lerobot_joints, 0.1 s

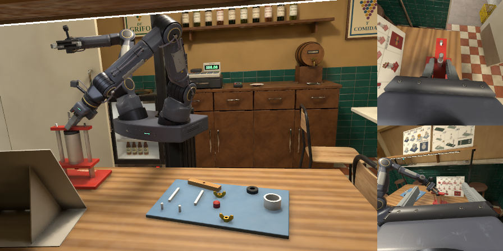R joints -2 -32 -43 103 50 87 89, 272 -355 559, 70 71 -7, 71 -71 -3, 110. L joints 0 37 15 101 26 22 100, 534 -5 239, 31 -65 -69, -91 -43 -1, 30. Torso joints 571. Base. Camera 1171 990 491, -80 -55 -25, -55 83 -5
{"right_j1.pos": -1.8, "right_j2.pos": -32.0, "right_j3.pos": -42.9, "right_j4.pos": 103.2, "right_j5.pos": 49.5, "right_j6.pos": 86.8, "right_j7.pos": 89.2, "right_grip.pos": 100, "left_j1.pos": -0.4, "left_j2.pos": 36.7, "left_j3.pos": 14.8, "left_j4.pos": 101.0, "left_j5.pos": 25.6, "left_j6.pos": 22.3, "left_j7.pos": 100.1, "left_grip.pos": 27, "t1.pos": 571.0, "forward.pos": 0.0, "left.pos": 0.0, "turn_left.pos": 0.0}

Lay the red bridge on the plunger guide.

{"right_j1.pos": -1.8, "right_j2.pos": -32.0, "right_j3.pos": -42.9, "right_j4.pos": 103.2, "right_j5.pos": 49.5, "right_j6.pos": 86.7, "right_j7.pos": 89.2, "right_grip.pos": 100, "left_j1.pos": -0.1, "left_j2.pos": 37.0, "left_j3.pos": 15.0, "left_j4.pos": 101.1, "left_j5.pos": 25.7, "left_j6.pos": 21.9, "left_j7.pos": 99.7, "left_grip.pos": 0, "t1.pos": 571.1, "forward.pos": 0.0, "left.pos": 0.0, "turn_left.pos": 0.0}
